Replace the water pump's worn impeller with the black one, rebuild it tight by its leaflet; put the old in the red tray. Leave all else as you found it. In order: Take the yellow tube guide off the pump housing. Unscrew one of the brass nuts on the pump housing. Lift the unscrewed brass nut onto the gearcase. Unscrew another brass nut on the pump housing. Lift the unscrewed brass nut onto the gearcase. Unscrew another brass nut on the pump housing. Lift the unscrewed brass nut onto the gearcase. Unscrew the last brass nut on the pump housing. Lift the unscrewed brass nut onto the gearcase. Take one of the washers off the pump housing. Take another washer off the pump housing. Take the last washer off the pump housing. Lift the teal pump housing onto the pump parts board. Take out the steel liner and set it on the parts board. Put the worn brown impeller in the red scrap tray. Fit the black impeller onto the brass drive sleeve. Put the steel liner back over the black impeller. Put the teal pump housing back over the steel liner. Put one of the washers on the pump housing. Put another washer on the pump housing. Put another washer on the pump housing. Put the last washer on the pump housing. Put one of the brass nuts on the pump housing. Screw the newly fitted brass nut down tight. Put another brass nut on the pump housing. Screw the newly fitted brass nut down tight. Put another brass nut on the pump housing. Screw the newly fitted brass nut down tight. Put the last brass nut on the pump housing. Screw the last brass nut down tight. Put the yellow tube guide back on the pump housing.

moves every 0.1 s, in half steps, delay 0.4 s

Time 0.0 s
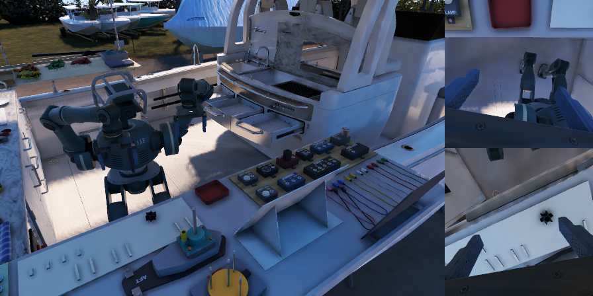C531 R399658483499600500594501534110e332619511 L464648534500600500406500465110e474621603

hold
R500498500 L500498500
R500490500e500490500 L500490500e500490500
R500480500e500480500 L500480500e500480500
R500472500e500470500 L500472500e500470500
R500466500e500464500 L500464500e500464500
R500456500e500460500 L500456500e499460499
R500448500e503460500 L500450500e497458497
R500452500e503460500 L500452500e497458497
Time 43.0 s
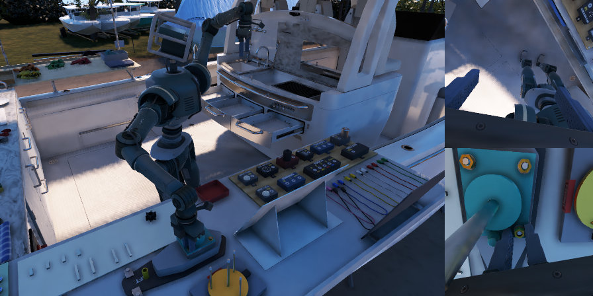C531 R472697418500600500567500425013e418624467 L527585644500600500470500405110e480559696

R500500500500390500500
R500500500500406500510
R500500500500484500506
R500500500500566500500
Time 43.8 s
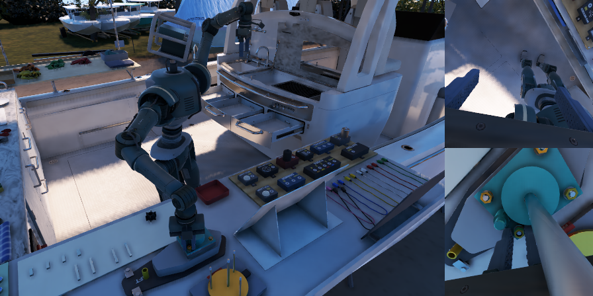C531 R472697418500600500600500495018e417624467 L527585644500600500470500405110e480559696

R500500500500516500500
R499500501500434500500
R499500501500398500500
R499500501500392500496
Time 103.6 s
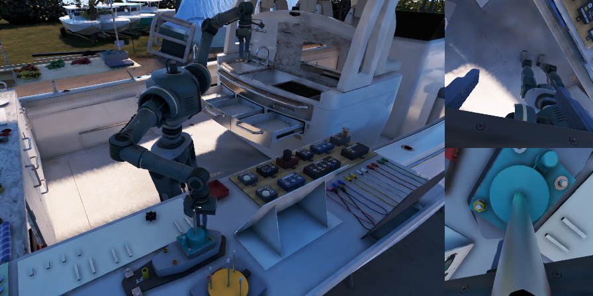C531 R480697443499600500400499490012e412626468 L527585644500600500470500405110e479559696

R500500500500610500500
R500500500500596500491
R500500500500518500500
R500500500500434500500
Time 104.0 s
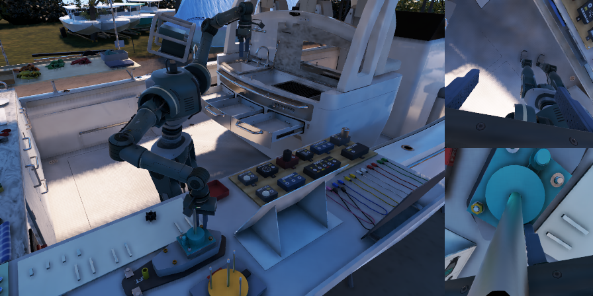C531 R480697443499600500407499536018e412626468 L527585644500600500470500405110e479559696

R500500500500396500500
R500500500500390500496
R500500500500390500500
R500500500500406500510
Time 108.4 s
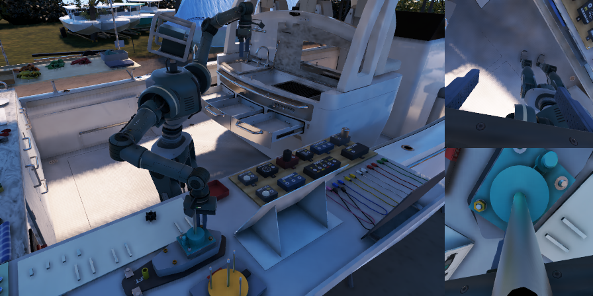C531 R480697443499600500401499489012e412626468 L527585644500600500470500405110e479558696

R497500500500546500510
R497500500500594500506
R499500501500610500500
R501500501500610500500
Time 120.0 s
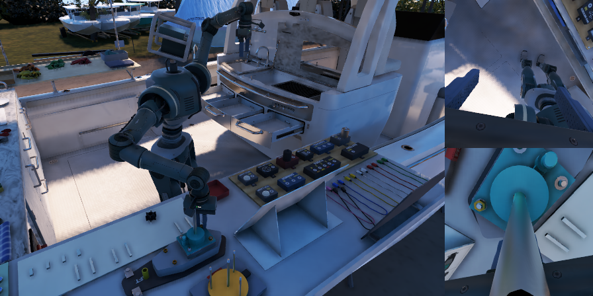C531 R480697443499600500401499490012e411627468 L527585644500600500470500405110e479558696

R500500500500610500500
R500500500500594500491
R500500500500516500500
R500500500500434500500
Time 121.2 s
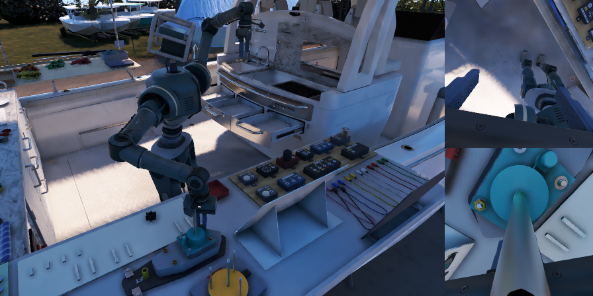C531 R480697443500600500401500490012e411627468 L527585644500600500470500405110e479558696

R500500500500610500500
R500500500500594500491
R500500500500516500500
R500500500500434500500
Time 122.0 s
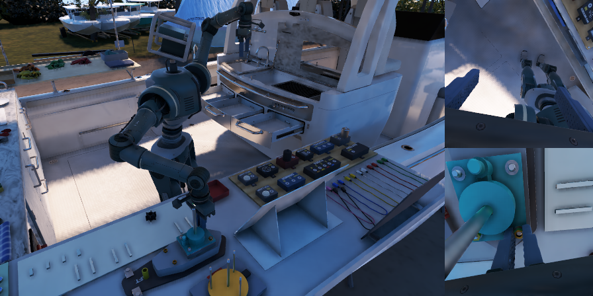C531 R480697443499600500424499565012e411627468 L527585644500600500470500405110e479558696

R499500501500484500506
R500500500500566500500
R501500499500602500500
R500500500500608500500
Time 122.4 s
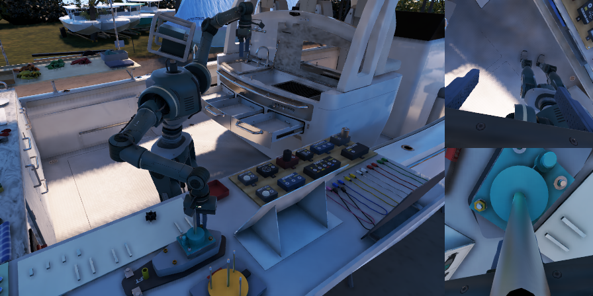C531 R480697443499600500400499490013e411627468 L527585644500600500470500405110e479558696

R500500500500610500500
R500498500500594500491
R500500500500516500500
R500500500500434500500
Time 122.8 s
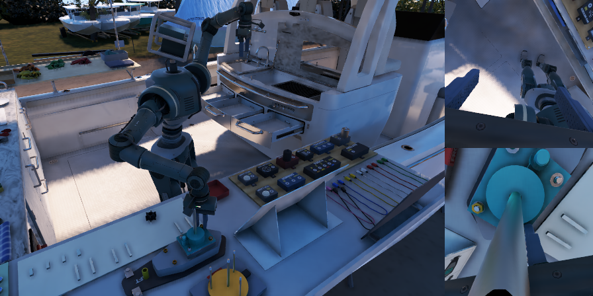C531 R480697443499600500407499536018e411627468 L527585644500600500470500405110e479558696

R500500500500398500500
R500500500500392500496e499492499
R500500500500390500500
R500500500500398500500
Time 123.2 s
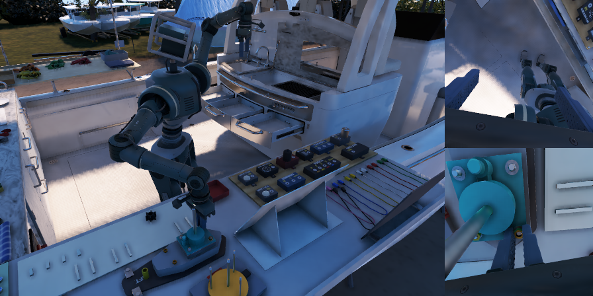C531 R480697443499600500424499565012e411627468 L527585644500600500470500405110e479558696

R500498500500436500500
R499494501
R499494501
hold
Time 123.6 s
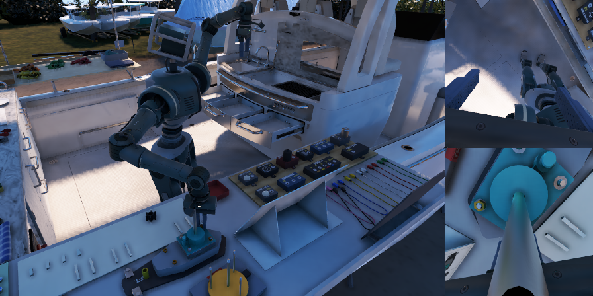C531 R480697443499600500401499489012e411626468 L527585644500600500470500405110e479558696

hold
hold
R496484501500504500500
R486470502500508500500
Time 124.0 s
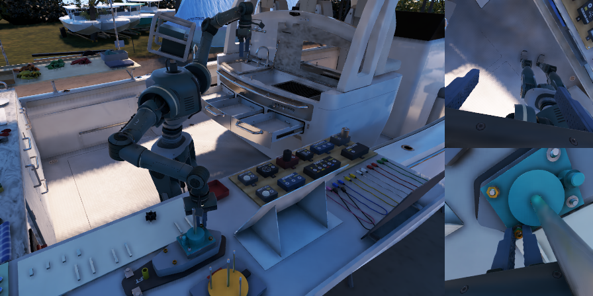C531 R480696443500600500404500471012e411625468 L527585644500600500470500405110e479558696

R459474502500512500500
R433488500500516500500
R420500491500518500500
R418508480500520500500e463444519
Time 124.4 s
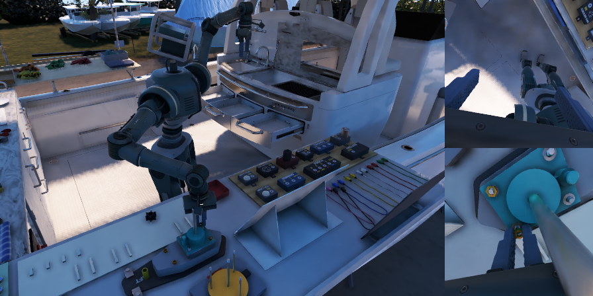C531 R479693443499600500403499474012e409623468 L527585644500600500470500405110e479558696

R426516459500520500500e475470514
R438520440500518500500
R455522428501518501500
R466520420500518500500
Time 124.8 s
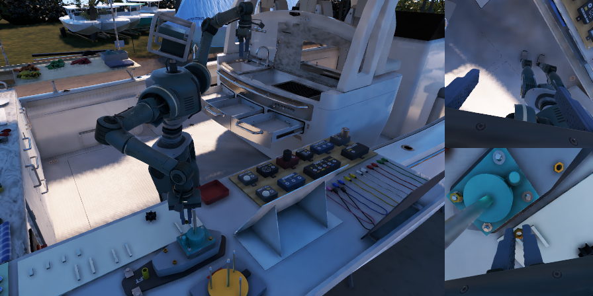C531 R462692441499600500401499488012e400609472 L527585644500600500470500405110e479558696

R476522425500518500500
R481522437499518501500
R485528460499516501500
R491530481497514500500
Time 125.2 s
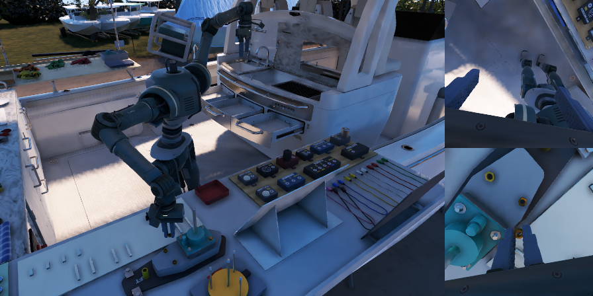C531 R451696425500600500400500502012e401611471 L527585644500600500470500405110e479558696

R497526494
R499518499500502500500
R500510500
R500506500500502500510
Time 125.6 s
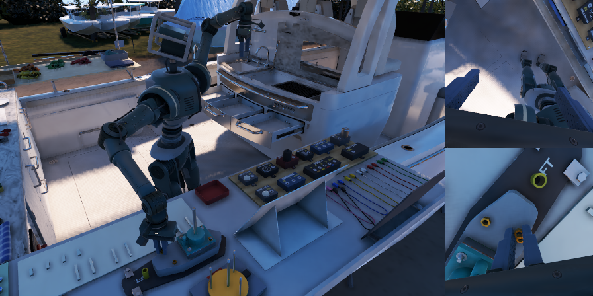C531 R448702416499600500401499515012e405618470 L527585644500600500470500405110e479558696

R500502500500500500508
R500500500500500500500
hold
hold
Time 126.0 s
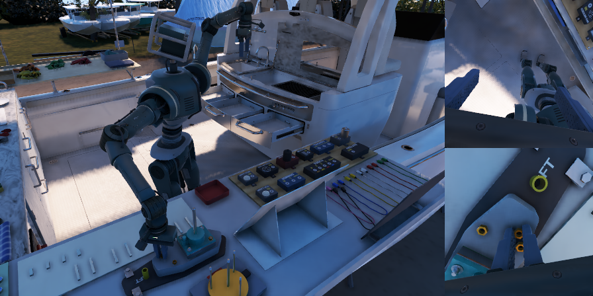C531 R448705416499600500401499516014e405619469 L527585644500600500470500405110e479558696

hold
R503482497500506500500
R509464495500512500500
R527450492500520500500
R546446488500526500500
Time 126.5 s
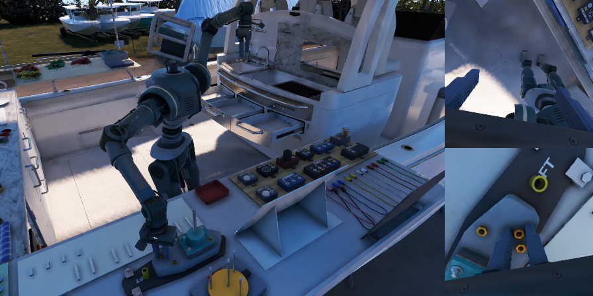C531 R448705416499600500401499516020e405619469 L527585644500600500470500405110e479558696

R563446492500528500500
R572448500500528500500
R579452510500528500500
R580456517500528500500
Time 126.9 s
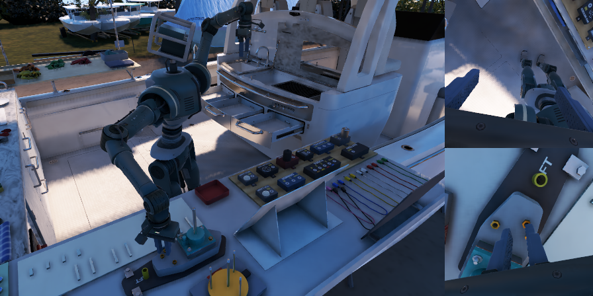C531 R454695414499600500405500530020e407620469 L527585644500600500470500405110e479558696

R579462526500526500500
R580468533500526500500
R580480541500528500500
R572498548501528501500e541510501
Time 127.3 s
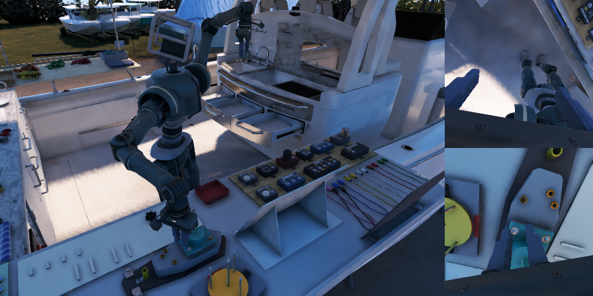C531 R471684415499600499413500550020e417628467 L527585644500600500470500405110e479558696

R547530544500528500500e517510501
R522554534501528499500
R499556520501528499500
R490542506500524500500
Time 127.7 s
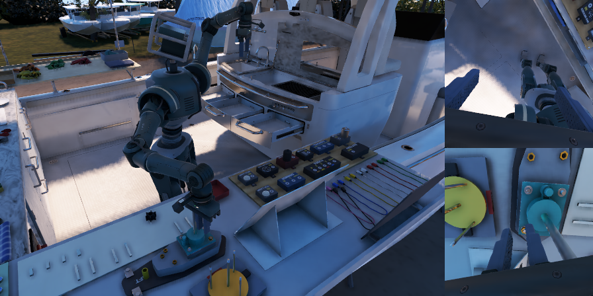C531 R488680424499600500426499567020e427632467 L527585644500600500470500405110e479558696

R490522501500514500500
hold
hold
hold
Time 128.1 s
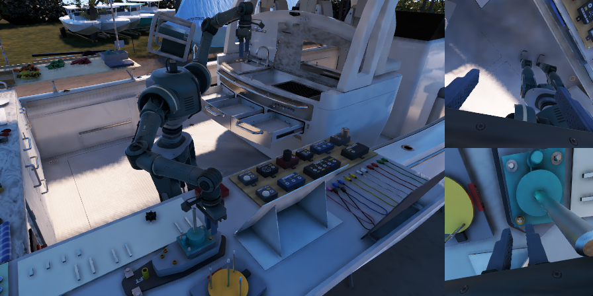C531 R490690429499600500441500581020e425635468 L527585644500600500470500405110e479558696

R501512499500518500500
R501526499500534500500
R500530500500538500500
R500526500500540500500
R500516500500548500500
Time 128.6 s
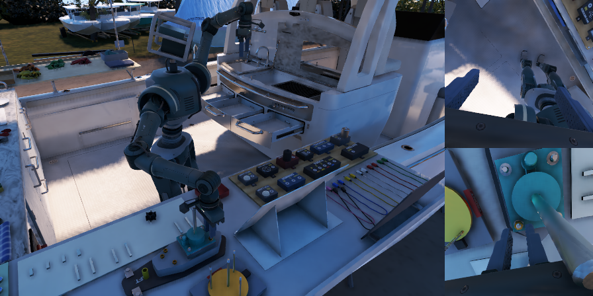C531 R489692429499600500444500583020e425635468 L527585644500600500470500405110e479558696

R500506500500554500500
R500500500500536500500
hold
hold
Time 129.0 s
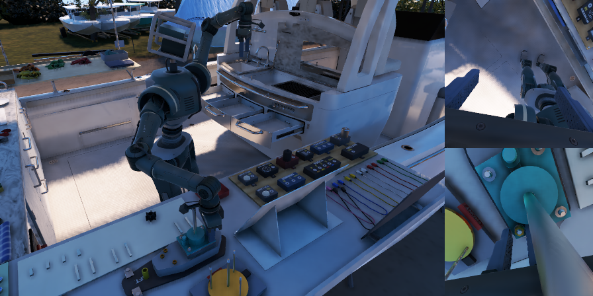C531 R489698429499600500472500596020e426637468 L527585644500600500470500405110e479558696

R500500500500500500480
hold
hold
hold
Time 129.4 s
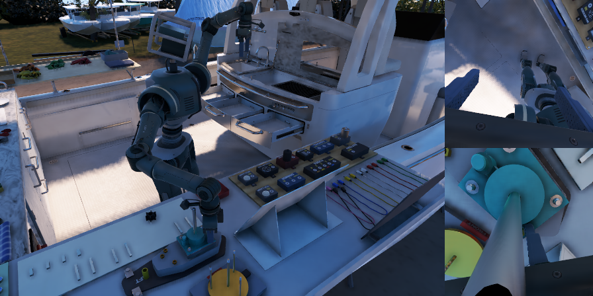C531 R489698429499600500493500600020e426637468 L527585644500600500470500405110e479558696

hold
hold
R500500500499470499500
R500500500499440499500
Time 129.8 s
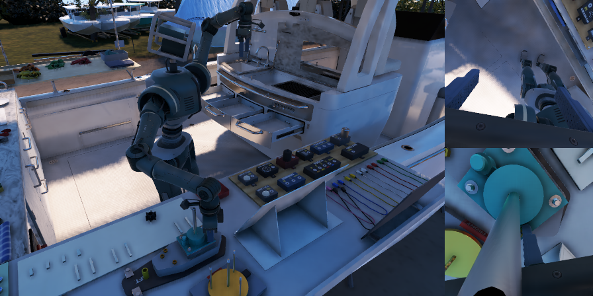C531 R489698429499600500493500600012e426637468 L527585644500600500470500405110e479558696

R500500500500428500500
R500500500500442500510
R500500500500506500506
R500500500500574500500
R500500500500604500500
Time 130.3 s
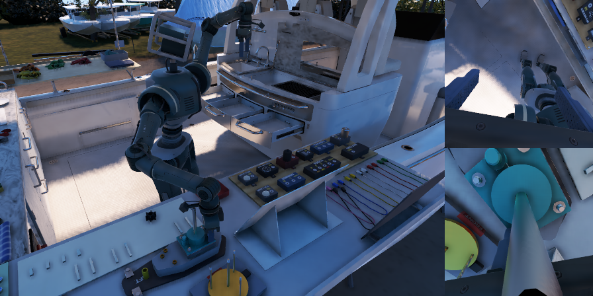C531 R489698429500600500465500594012e425637468 L527585644500600500470500405110e479558696

R500500500500600500500
R500500500500562500500
R500500500500514500482
R500500500500458500500
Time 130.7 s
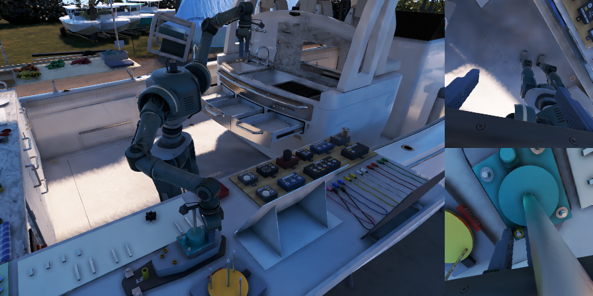C531 R489698429500600500485500599018e425637468 L527585644500600500470500405110e479558696

R500500500500412500500
R500500500500394500500
R500500500500398500500
R500500500500436500500
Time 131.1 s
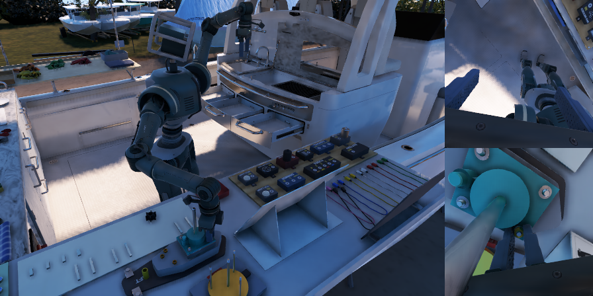C531 R489698429499600500516500599013e425637468 L527585644500600500470500405110e479558696

R500500500500486500510
R500500500500544500505
R500500500500588500500
R500500500500606500500
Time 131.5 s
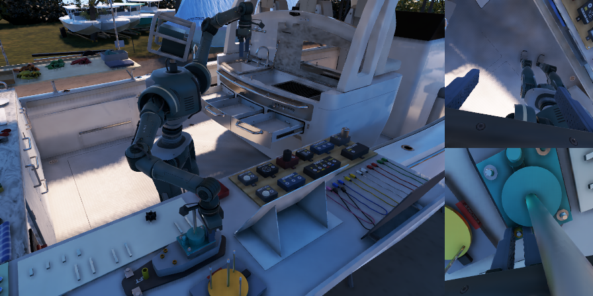C531 R489698429500600500446500584013e425637468 L527585644500600500470500405110e479558696

R500500500500602500500
R500500500500562500500
R500500500500514500482
R500500500500458500500
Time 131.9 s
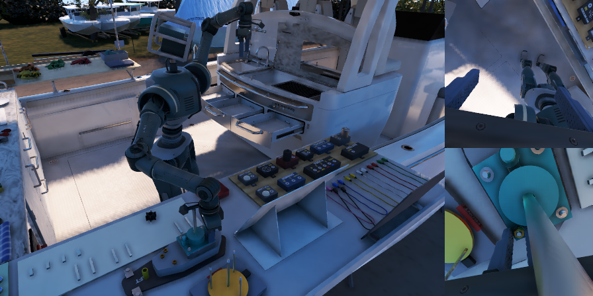C531 R489698429500600500484500599018e425637468 L527585644500600500470500405110e479558696

R500500500500412500500
R500500500500392500500
R500500500500398500500
R500502500500438500500
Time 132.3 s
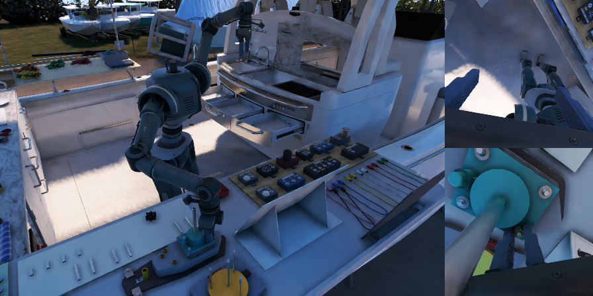C531 R489698429500600500516500599014e425637468 L527585644500600500470500405110e479558696

R500502500500486500510
R500502500499542501504
R500500500500588500500
R500500500500606500500
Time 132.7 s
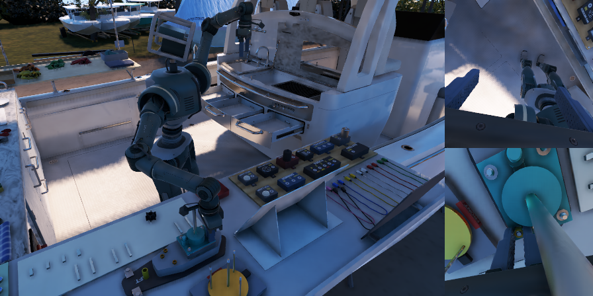C531 R489698429500600500446500584014e425637468 L527585644500600500470500405110e479558696

R500500500500602500500
R500500500500564500500
R500500500500514500491
R500500500500456500500
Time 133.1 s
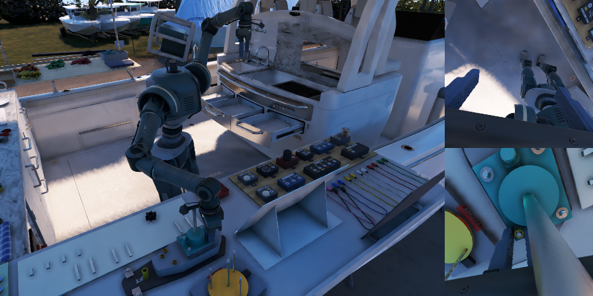C531 R489698429499600500484500599018e425637468 L527585644500600500470500405110e479558696

R500500500500412500500
R500500500500394500500
R500500500500398500500
R500500500500436500500
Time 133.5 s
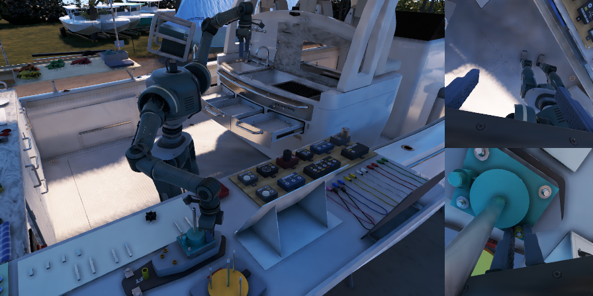C531 R489698429499600500516500599013e425637468 L527585644500600500470500405110e479558696

R500500500500486500510
R500500500500544500506
R500500500500588500500
R500500500500606500500
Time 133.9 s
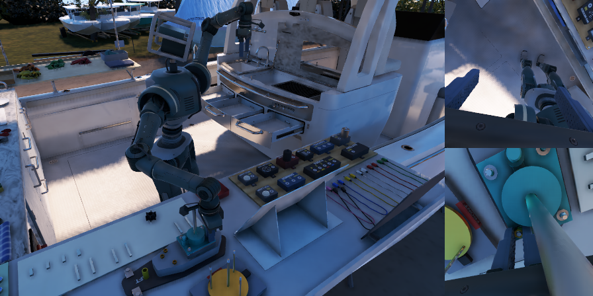C531 R489698429499600500446500584012e425637468 L527585644500600500470500405110e479558696

R500500500500602500500
R500500500500562500500
R500500500500514500491
R500500500500458500500
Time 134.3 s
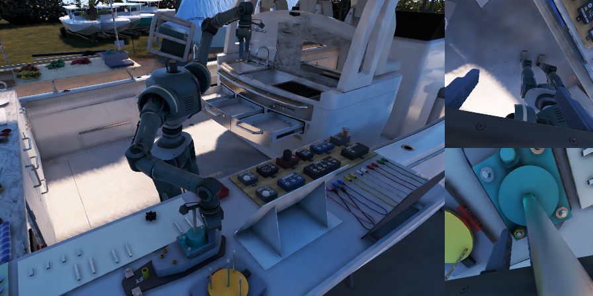C531 R489698429499600500484500599022e425637468 L527585644500600500470500405110e479558696

R499500499500412500500
R499500499500392500500
R500500500500398500495
R501500499500438500500
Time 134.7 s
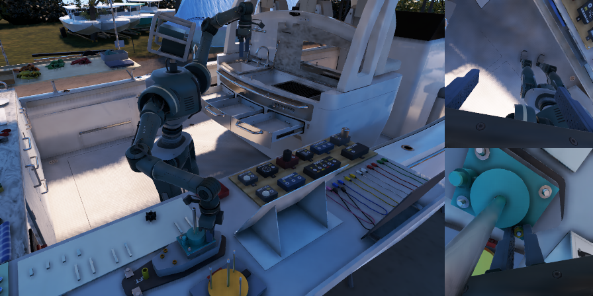C531 R489698429499600500516500599013e425637468 L527585644500600500470500405110e479558696

R500500500500486500510
R500500500500542500506
R500500500500588500500
R500502500500606500500
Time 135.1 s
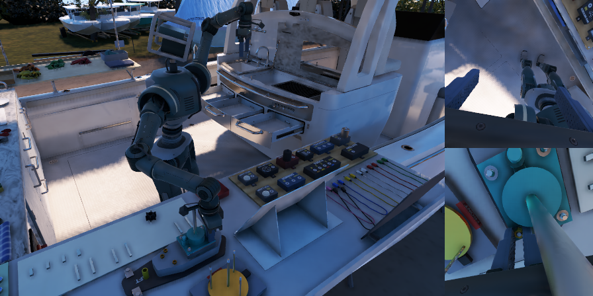C531 R489698429499600500446500584012e425637468 L527585644500600500470500405110e479558696

R501500501500602500500
R500500500500564500500
R500500500500514500491
R500500500500456500500
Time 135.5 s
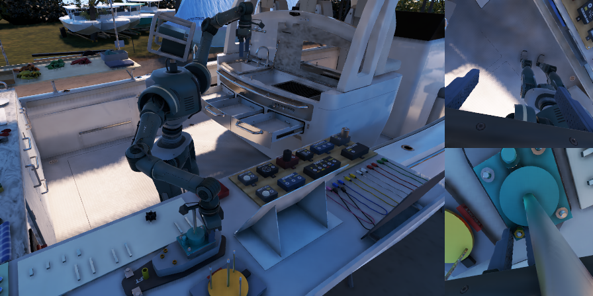C531 R489698429499600500484500599018e425637468 L527585644500600500470500405110e479558696

R500500497500412500500
R501500499500394500500
R500500500500398500495
R500500500500436500500
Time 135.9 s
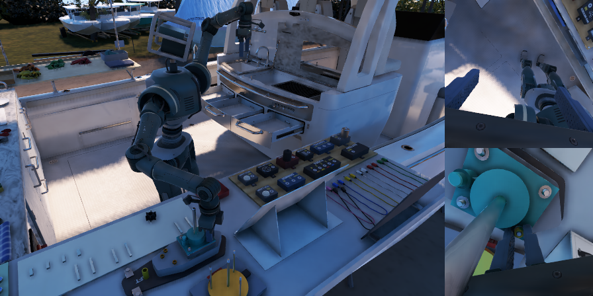C531 R489698429499600500516500599013e425638468 L527585644500600500470500405110e479558696

R500500500500486500510
R500500500500542500506
R500500500500588500500
R500500500500606500500
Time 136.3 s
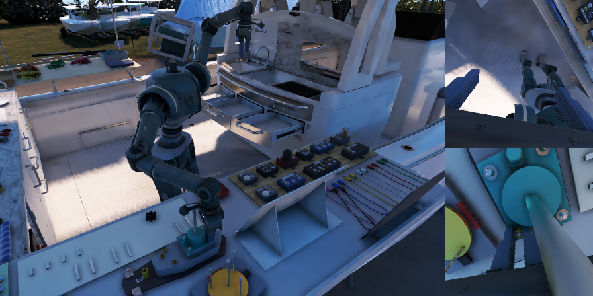C531 R489698429499600500446500584013e425637468 L527585644500600500470500405110e479558696

R500500500500602500500
R500502500500564500500
R500502500500514500491
R500500500500456500500
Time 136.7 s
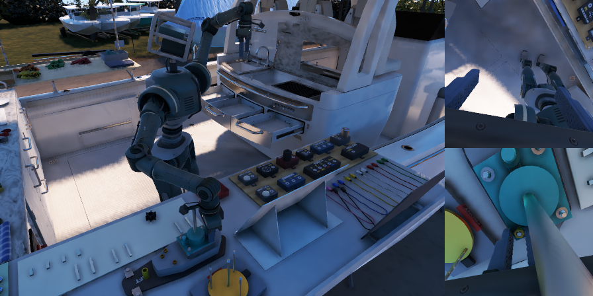C531 R489697429499600500484500599019e425637468 L527585644500600500470500405110e479558696

R499500499500412500500
R499500499500394500500
R499500499500398500495
R500500500500436500500
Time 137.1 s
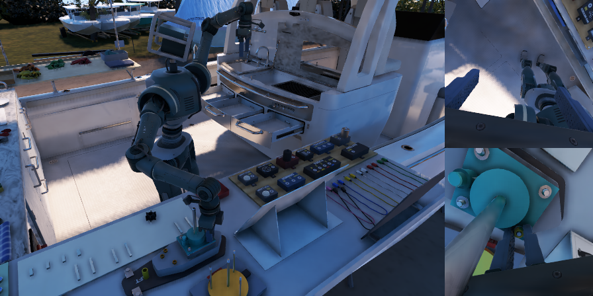C531 R489698429499600500516500599014e425638468 L527585644500600500470500405110e479558696

hold
hold
R500500500500500500500
hold
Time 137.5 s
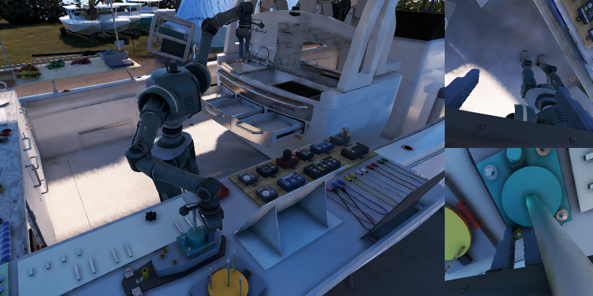C531 R489698429499600500446499584013e425637468 L527585644500600500470500405110e479558696

hold
R500500500500546500510
R500500500500592500506
R500500500500608500500
R500500500500602500500
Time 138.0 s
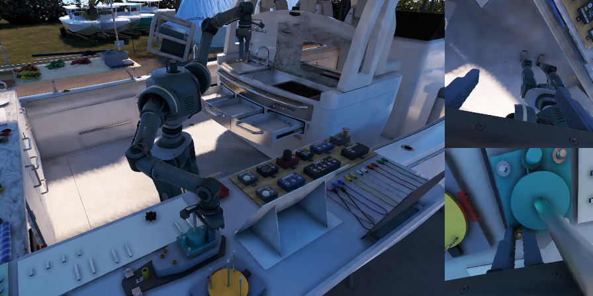C531 R489698429499600500443500582012e425637468 L527585644500600500470500405110e479558696

R500500500500564500500
R500500500500514500491
R500500500500456500500
R500500497500412500500
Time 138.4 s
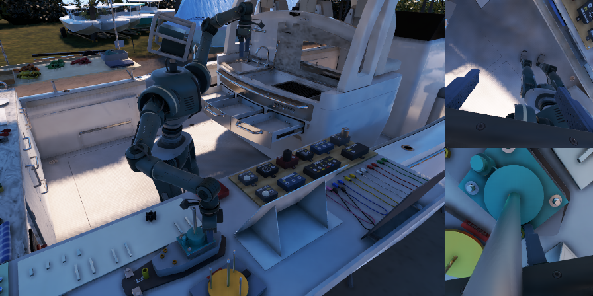C531 R489698429500600500513500599018e425638468 L527585644500600500470500405110e479558696

R501500499500394500500
R500500500499398501495
R500500500500436500500
R500500500500486500510
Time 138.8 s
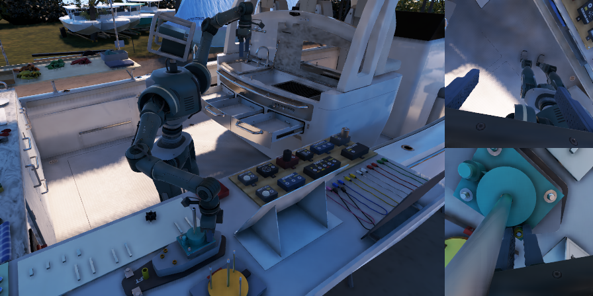C531 R489698429499600500489500599013e425638468 L527585644500600500470500405110e479558696

R500500500500542500505
R500500500500588500500
R500500500500606500500
R500500500500602500500e499494499
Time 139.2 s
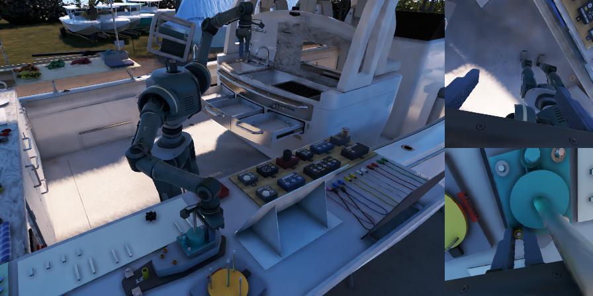C531 R489698429499600500445500583014e425637468 L527585644500600500470500405110e479558696

R500500500500564500500
R500498500500514500491
R500500500500456500500
R499500499500412500500
